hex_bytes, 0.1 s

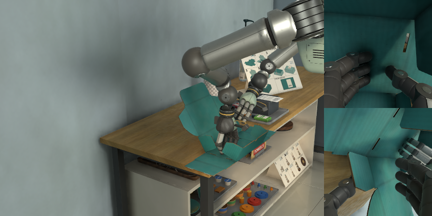R 311 654 1726, -53 61 -59, 15 -61 -77, 56, tips 0 -37 145, 23 36 147, 0 36 146, -23 36 146. L 228 703 1530, -4 100 2, -64 0 -76, 23, tips 0 21 143, 23 -18 144, 0 -20 145, -23 -19 146. Base. Camera 1473, -1 32 95, 100 4 0

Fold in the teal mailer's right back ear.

7FF89A83D8367C58D98FC800800800800800800800800800800800800800800800800800800D69800800800800800800800800800800800800800800800
